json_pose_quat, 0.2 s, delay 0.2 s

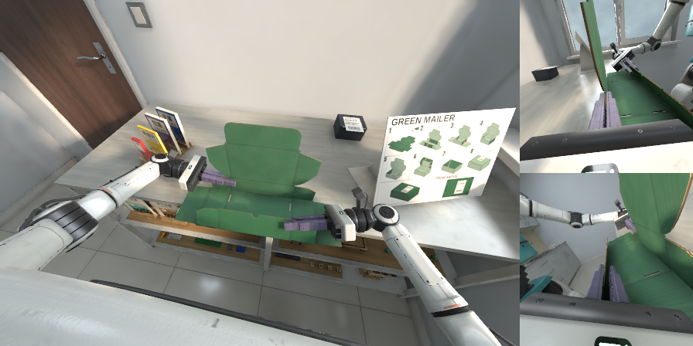R 382 -24 826, -17 97 -19, 81 2 -58, 13. L 500 181 832, 3 -98 -17, -100 -3 1, 2. Base. Head 11 49. Camera 146 15 1315, 64 13 -75, 19 -98 0
{"right": {"position": [0.382, -0.024, 0.826], "rotation": [0.589, -0.657, -0.407, -0.237], "gripper": 0.013}, "left": {"position": [0.500, 0.181, 0.832], "rotation": [0.450, 0.551, -0.532, 0.459], "gripper": 0.002}, "base": [0.000, 0.000, 0.000], "head": [0.193, 0.855]}

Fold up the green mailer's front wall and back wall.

{"right": {"position": [0.369, -0.026, 0.833], "rotation": [0.527, -0.614, -0.485, -0.332], "gripper": 0.022}, "left": {"position": [0.500, 0.180, 0.830], "rotation": [0.449, 0.551, -0.532, 0.461], "gripper": 0.000}}
